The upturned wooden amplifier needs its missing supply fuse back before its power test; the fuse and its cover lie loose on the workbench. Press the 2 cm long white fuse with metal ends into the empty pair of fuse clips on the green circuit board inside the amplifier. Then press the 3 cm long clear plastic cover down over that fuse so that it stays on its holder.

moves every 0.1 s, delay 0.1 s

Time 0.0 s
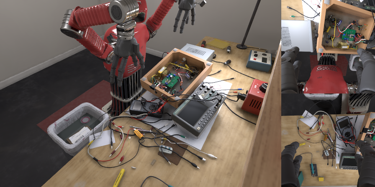C540 R487598402500600500559500581126t518426647i518574647m482574647r482426647e426565451 L560586498500600500441500419126t518574647i518426647m482426647r482574647e554557575

R499499501 L499499501
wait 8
R499499500
R499502496500498500500t500504500i500496500m500496500r500504500 L499498503
R498506490501495501500t500507500i500493500m500493500r500507500 L500498505
R498512483501490502500t500510500i500490500m500490500r500510500 L502499507
R499516479501487503500t500510500i500490500m500490500r500510500 L503499509
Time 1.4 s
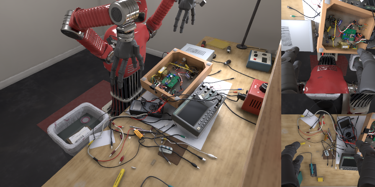C540 R487599399499600501556500583123t518430647i518570647m482570647r482431647e427566450 L560586499500600500441500419126t518574647i518426647m482426647r482574647e555557576

R499519475501484504500t500509500i500490500m500490500r500510500 L503499513
R498520473502481504500t500506500i500490500m500490500r500510500 L504498516
R498521472502478505500t500505500i500489500m500489500r500511500 L505499518
R499522472501478505500t500505500i500489500m500489500r500511500 L506499518
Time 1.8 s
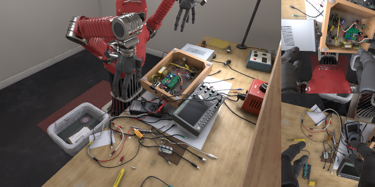C540 R486607389493600503535500594099t518442647i518557647m482557647r482443647e434571444 L562586504500600500441500419126t518574647i518426647m482426647r482574647e557556581

R500521474500478505500t500507499i500489498m500489498r500511498 L506499519
R500520476499478505500t500508500i500489494m500489494r500511494 L506498520
R500520477499477506500t500508500i500489489m500489489r500511489 L506498521e505499517
R500520477499477506500t500508497i500490486m500490486r500510486 L506498521
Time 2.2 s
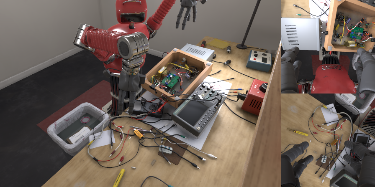C540 R486617376485599501502499600077t518450647i518543645m482543645r482457645e442576438 L565586512500600500441500419126t518574647i518426647m482426647r482574647e560556589

R500520478498478505500t500509493i500490489m500490489r500510489 L506499520
R500521479498478505500t500509490i500490494m500490494r500510494 L506499519
R501522480498477505500t500509488i500490498m500490498r500510498 L505498518
R501522481497477505500t500509491i500495500m500495500r500505500 L504498516
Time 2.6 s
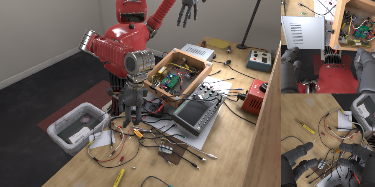C540 R486627366477597493469499595052t518462640i518529631m482529631r482471631e448581435 L569586520500600500441500419126t518574647i518426647m482426647r482574647e562555597

R501522482496477505500t500509494i500495500m500495500r500505500 L504499514
R501523482496478504500t500508498 L503499512
R501524483496478504500t500508499 L502499508e509506502
R501526484496478504500t500500499i500495498m500495498r500505498 L500498505e510507499
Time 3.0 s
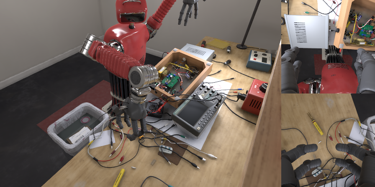C540 R487637357475595481438500579033t518473631i518522631m482522631r482478631e448585432 L571586526500600500441500419126t518574647i518426647m482426647r482574647e564556603

R502528484495478503500t500504497i500488495m500488495r500512495
R501531485495478503500t500501500i500501500m500501500r500499500e490515492
R501532487495479502500t500503501i500504502m500504502
R501534488495480501500
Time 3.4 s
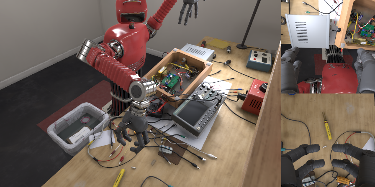C540 R488650350478592467416499555021t518478629i518515628m482515628r482485628e444589430 L571586527500600500441500419126t518574647i518426647m482426647r482574647e566558604

R501533491496484501500 L500499501
R500531495498489501500
R500524498499495500500
R499517499
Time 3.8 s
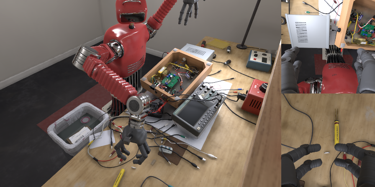C540 R489665345485589458406499533027t518478631i518521631m482521631r482479630e439595427 L571586527500600500441500419126t518574647i518426647m482426647r482574647e566558604

R499510500
R499505501
R499501501
hold
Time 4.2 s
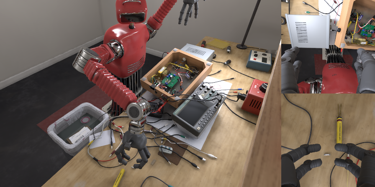C540 R489671344486589457405500532027t518478631i518521631m482521631r482478630e440597426 L571586527500600500441500419126t518574647i518426647m482426647r482574647e566558604

R499499501
hold
hold
hold
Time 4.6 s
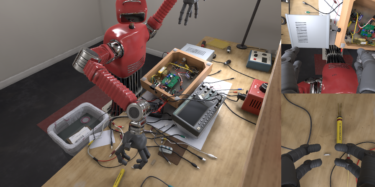C540 R489671344486589457405500532027t518478631i518521631m482521631r482478630e440597426 L571586527500600500441500419126t518574647i518426647m482426647r482574647e566558604

R498497501 L498498501
R498496502
L498498502
hold
L499498501
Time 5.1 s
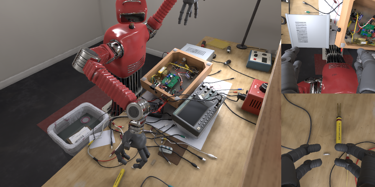C540 R489671345486589457405500532027t518478631i518521631m482521631r482478630e439597426 L571585527500600500441500419126t518574647i518426647m482426647r482574647e566558604

hold
R499499500
R499500499
R499502498499499500500
R499503497
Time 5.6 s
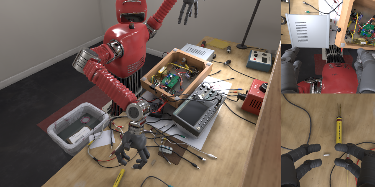C540 R489671344486589457405500532027t518478631i518521631m482521631r482478630e440597426 L571585527500600500441500419126t518574647i518426647m482426647r482574647e566558604

R499504498
R500503498
R500502497500499500500
R500502497
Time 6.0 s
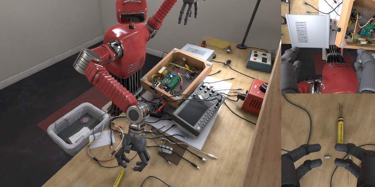C540 R489673343486589457405500531027t518478631i518521631m482521631r482478630e440598426 L571585527500600500441500419126t518574647i518426647m482426647r482574647e566558604

R499503499
R499504501
R499504501
R500504501
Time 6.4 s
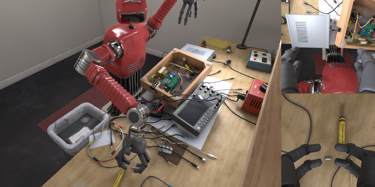C540 R489676342486589457405500530027t518478631i518521631m482521631r482478630e441599425 L571585527500600500441500419126t518574647i518426647m482426647r482574647e566558604

R500504501
R500504502
R499504502
R499502501
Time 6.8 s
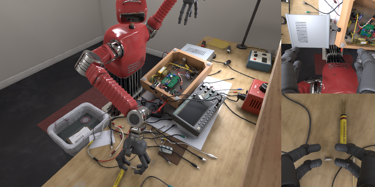C540 R489678342486589457405500530027t518478631i518521631m482521631r482478630e442600425 L571585527500600500441500419126t518574647i518426647m482426647r482574647e566558604

R499502501
R499501501
R499501501
R499501501
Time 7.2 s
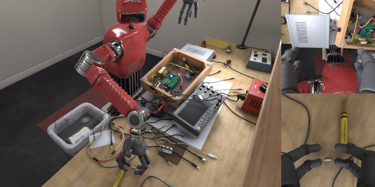C540 R489680342486589457405500530027t518478631i518521631m482521631r482478630e442600425 L571585527500600500441500419126t518574647i518426647m482426647r482574647e566558604

R499501501
R500501502
R500502502
R499502501
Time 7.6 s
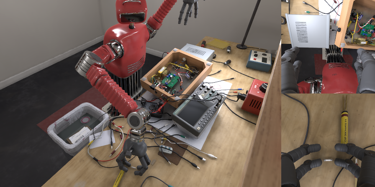C540 R489681342486589457405500530027t518478631i518521631m482521631r482478630e442601425 L571585527500600500441500419126t518574647i518426647m482426647r482574647e566558604

R499498501
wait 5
R499499501
Rt500503500i500498500m500498500r500501500
Rt500506500i500495500m500495500r500505500
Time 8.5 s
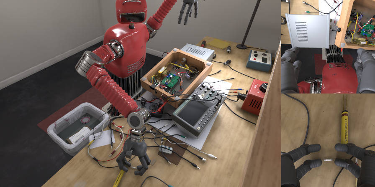C540 R489681342486589457405500530027t518478631i518521631m482521631r482478630e442601424 L571585527500600500441500419126t518574647i518426647m482426647r482574647e566558604

hold
Rt500504500i500495500m500495500r500505500
Rt500502500i500495500m500495500r500505500
Rt500502500i500495500m500495500r500504500
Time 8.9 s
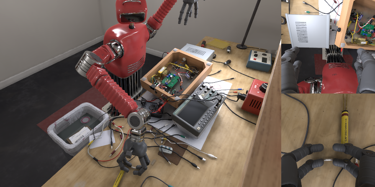C540 R489681342486589457405500530016t518484631i518516631m482517630r482483630e442601424 L571585527500600500441500419126t518574647i518426647m482426647r482574647e566558604

Rt500503500i500495500m500495500r500505500
Rt500503500i500495500m500501500r500499500
Rt500504500i500495500m500500499r500500499
Rt500504500i500495500m500500499r500500499
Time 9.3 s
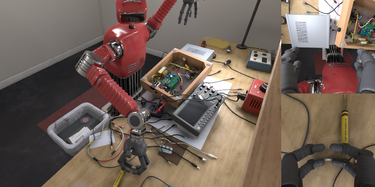C540 R489681343486589457405500530007t518487631i518511631m482515631r482485631e442601425 L571585527500600500441500419126t518574647i518426647m482426647r482574647e566558604

Rt500504500i500495500
Rt500504500
Rt500504500
Rt500504499
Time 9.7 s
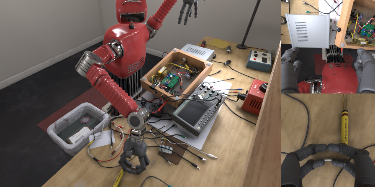C540 R489681342486589457405500530000t518492631i518506631m482515630r482484630e442601424 L571585527500600500441500419126t518574647i518426647m482426647r482574647e566558604

Rt500500498i500496497m500497499r500503499
Rt500500498
Rt500501498i500495497m500496499r500504499
R499497500
R499494500
R499490501
R499487501
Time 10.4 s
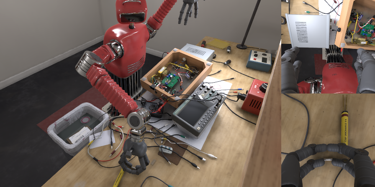C540 R489680342486589457405500530000t518492630i518505630m482515631r482485631e442601425 L571585527500600500441500419126t518574647i518426647m482426647r482574647e566558604

R499486501
R499486501
R499488501
R499492501t500501499
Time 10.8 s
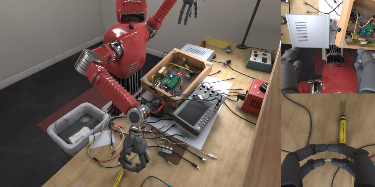C540 R489675342486589457405500530000t518492630i518505630m482515631r482485631e442599425 L571585527500600500441500419126t518574647i518426647m482426647r482574647e566558604

R499496501
hold
hold
R499491503
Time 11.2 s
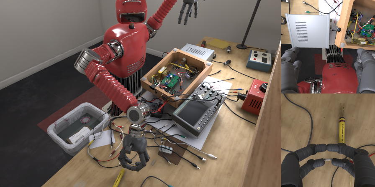C540 R489674342486589457405500530000t518492630i518504630m482515631r482485631e441598426 L571585527500600500441500419126t518574647i518426647m482426647r482574647e566558604

R500482506i500498498
R502472511500498500500
R503466515500495499500
R504460522500493498500
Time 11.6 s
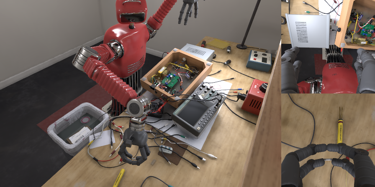C540 R490665345487589456404500528000t518492630i518505630m482515631r482485631e440595427 L571585527500600500441500419126t518574647i518426647m482426647r482574647e566558604

R505456529500491498500i500497499
R508455536500489497500e477487510
R510457541501487497500
R510462545501486497500
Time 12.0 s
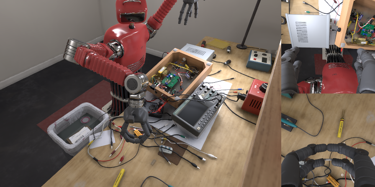C540 R494647359498589455401504514000t518492630i518504630m482515631r482485631e429588432 L571585527500600500441500419126t518574647i518426647m482426647r482574647e566557604

R511466549501486497500
R512470552501485497500
R513475552502485497500
R514479555502484496500
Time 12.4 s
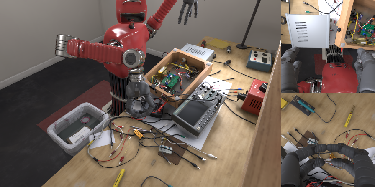C540 R500633380512589456401509491000t518492630i518504630m482515631r482485631e418585437 L571585527500600500441500419126t518574647i518426647m482426647r482574647e566557604

R514483556503484496500
R514486556503484497500t500501499e494501502
R514489557503484497500i500498498
R514493558503485497500
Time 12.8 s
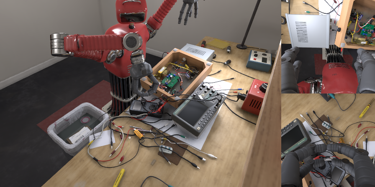C540 R508627404526589463406514468000t518491630i518504630m482515631r482485631e412584440 L571585527500600500441500419126t518574647i518426647m482426647r482574647e566557604

R514495559503485497500
R515499558503486497500i500498499
R515502558503486497500
R514505558503487498500
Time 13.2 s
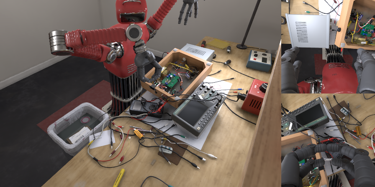C540 R515626429537589473416519450000t518491630i518505630m482515631r482485631e410583442 L571585527500600500441500419126t518574647i518426647m482426647r482574647e566557604

R514507557503488498500
R514510555503490498500
R513513552503492499500
R511512545502495499500e523483506
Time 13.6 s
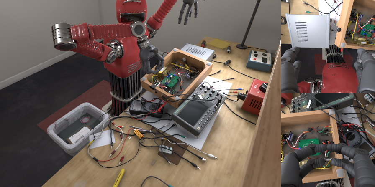C540 R521630453543589482426523437000t518491630i518505630m482515631r482485631e414577445 L571585527500600500441500419126t518574647i518426647m482426647r482574647e566557604

R509512538
R507510529
R505507522
R503504515501500500500
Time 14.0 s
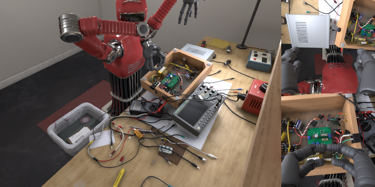C540 R525635468543589483428523435000t518491630i518505630m482515631r482485631e423569449 L571585527500600500441500419126t518574647i518426647m482426647r482574647e566557604

R501503509
R500501504
hold
hold
R502499498
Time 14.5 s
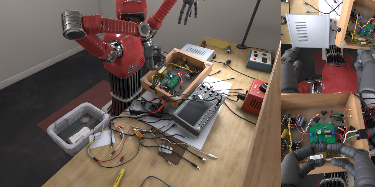C540 R526636471543589484428524435000t518491630i518505630m482515631r482485631e425566451 L571585527500600500441500419126t518574647i518426647m482426647r482574647e566557604

R505500495
R509502492499499500500
R512504489499499501500
R515507486498498501500e520506489
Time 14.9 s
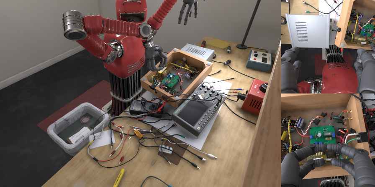C540 R529637469544589484428524435000t518491630i518505630m482515631r482485631e427566450 L571585527500600500441500419126t518574647i518426647m482426647r482574647e566558604

R517509485498498501500e523512484
R516513487498498501500e523510486
R514514490498498501500e522509488
R511514494i500497499e520511488
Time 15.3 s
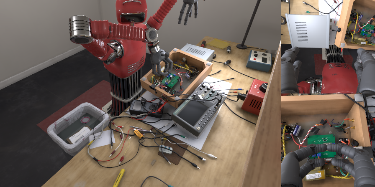C540 R536642462542589483429520432000t518491630i518505630m482515631r482485631e436570445 L571585527500600500441500419126t518574647i518426647m482426647r482574647e566558604

R507513497499499500500e516510490
R504510500499499500500e512507493
R501506502e510506494
R500504502e507507494
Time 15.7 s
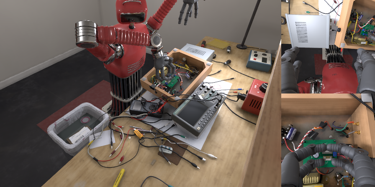C540 R540648460541589483430519431000t518491630i518504630m482515631r482485631e441573441 L571585527500600500441500419126t518574647i518426647m482426647r482574647e566558604

Re505507494
R499500501
R499498501499500500500
hold
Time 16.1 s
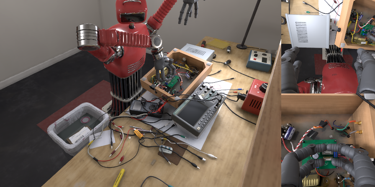C540 R540650461541589482430519431000t518491630i518504630m482515631r482485631e442575439 L571585527500600500441500419126t518574647i518426647m482426647r482574647e566557604

hold
R499501501i500498499
R499502501
R499503501
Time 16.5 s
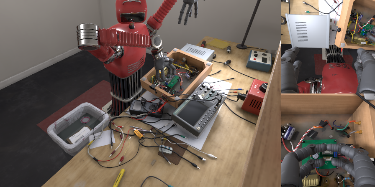C540 R540650461541589482430518431000t518491630i518504630m482515631r482485631e443575439 L571585527500600500441500419126t518574647i518426647m482426647r482574647e566557604

R499502501
R499501501
hold
hold
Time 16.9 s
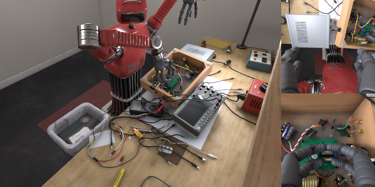C540 R540651461541589482430518431000t518491630i518504630m482515631r482485631e443575439 L571585527500600500441500419126t518574647i518426647m482426647r482574647e566557604

hold
R500499501
hold
hold
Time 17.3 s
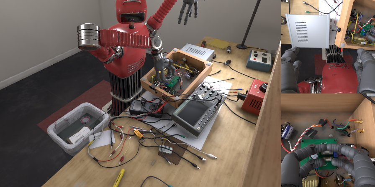C540 R540651461541589482430518431000t518491630i518504630m482515631r482485631e443575439 L571585527500600500441500419126t518574647i518426647m482426647r482574647e566557604

hold
Rt500500499i500500499m500497498r500503499
Rt500495500i500507500m500500498r500499499
Rt500489501i500515501m500504499r500496500
Rt500488501i500516501m500505500r500495500
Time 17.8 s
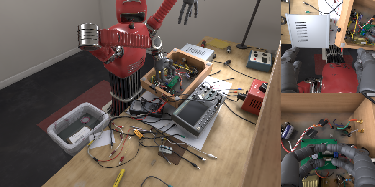C540 R540651461541589482430518431000t518490629i518506630m482515631r482485630e444575439 L571585527500600500441500419126t518574647i518426647m482426647r482574647e566557604

Rr500495501
Rt500497500
Ri500502500r500499500
hold
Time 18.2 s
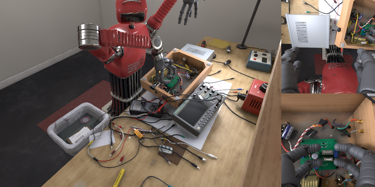C540 R540651461541589482430518431026t518478630i518521631m482520631r482480631e444575439 L571585527500600500441500419126t518574647i518426647m482426647r482574647e566557604

R498497500t500501500i500499500
R498495500
R497491500501500500500
R495488500503500500500
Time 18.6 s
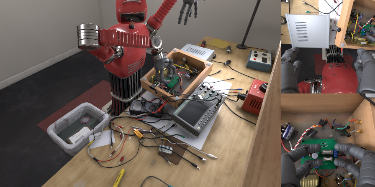C540 R540650461541589482430518431025t518479630i518521631m482520631r482480630e443575439 L571585527500600500441500419126t518574647i518426647m482426647r482574647e566557604

R493487501505500500500
R491489504507500500500
R491492505506500501500
R493495505504500501500
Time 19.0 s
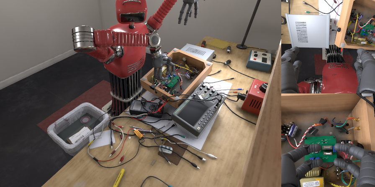C540 R537646462541591489430524432025t518479630i518520631m482520631r482480630e438577438 L571585527500600500441500419126t518574647i518426647m482426647r482574647e566557604

R496498504
R498499502501500500500
hold
hold
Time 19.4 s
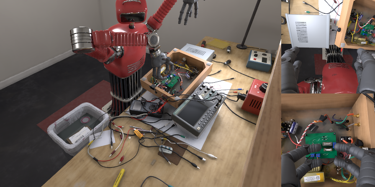C540 R536646463541591492430525433025t518479630i518520631m482520631r482480630e436578437 L571585527500600500441500419126t518574647i518426647m482426647r482574647e566557604

Rt500503502i500499502m500500502r500501502
Rt500518508i500499511m500497511r500503511
Rt500535510i500495520m500492520r500508520
Rt500548502i500489520m500492521r500508521
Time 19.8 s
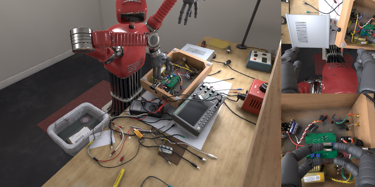C540 R536646463541591492430525433015t518490637i518521638m482520638r482480638e436578437 L571585527500600500441500419126t518574647i518426647m482426647r482574647e566557604

Rt500543492i500490513m500490513r500510513
Rt500528489i500490504
Rt500522486i500486500
Rt499512491i500490499m500496498r500504499
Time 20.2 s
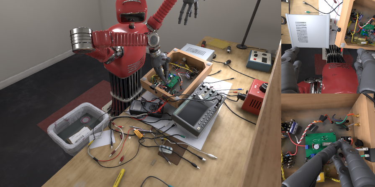C540 R536646463541591492430525433000t518523644i518532657m482512656r482488656e436578437 L571585527500600500441500419126t518574647i518426647m482426647r482574647e566557604

Rt497503496i500476491m500493492r500509492
Rt490490501i500474475m500492476r500505475
Rt485481502i500481458m500499460r500501460
Rt487480502i500486458m500504460r500496460
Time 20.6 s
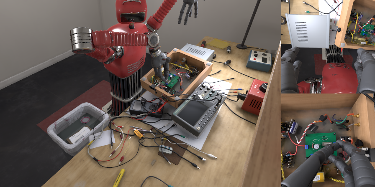C540 R536646463541591492430525433000t512518644i518525649m482505643r482494643e436578437 L571585527500600500441500419126t518574647i518426647m482426647r482574647e566557604

Rt494488501i500491470m500505476r500495474
Rt496492500i500502488r500497491
Rt497496500m500503497r500497496
Rm500502497r500499498
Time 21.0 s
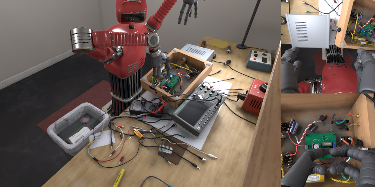C540 R536646463541591492430525433000t501500646i518512611m482510611r482490611e436578437 L571585527500600500441500419126t518574647i518426647m482426647r482574647e566557604

R499500501t499500500i500500499
R499502501t500498502
R499503501t500501501i500499499
R500503502
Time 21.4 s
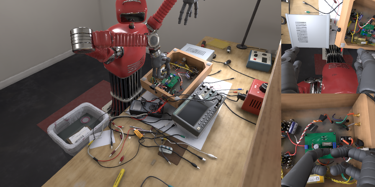C540 R536647463541591492430525433000t500498647i518512609m482511609r482489608e436578437 L571585527500600500441500419126t518574647i518426647m482426647r482574647e566557604

R500503502t500502500i500499499
R500503501
R500502501
R499502501
